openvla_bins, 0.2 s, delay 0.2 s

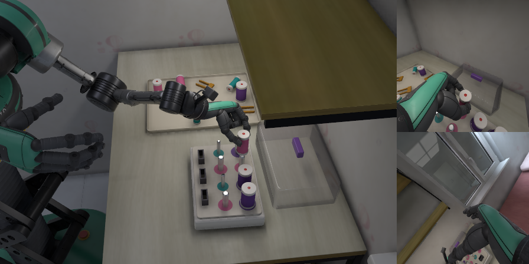R -194 -20 644, 72 -38 57, 67 58 -46, 96, tips 15 -12 123, 21 106 124, 4 106 125, -13 107 122, -28 104 102. L 114 12 1060, 54 80 27, -58 58 -56, 15, tips 15 -25 124, 16 -67 125, 7 -45 63, -10 -43 56, -22 -42 51. Base. Camera 946, -3 -70 -71

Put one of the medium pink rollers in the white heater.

128 128 128 128 128 128 255 128 128 128 128 128 128 128 128 128 128 128 128 128 128 128 128 133 134 128 129 127 1 128 128 128 128 128 128 128 128 128 128 128 128 128 128 128 128 128 128
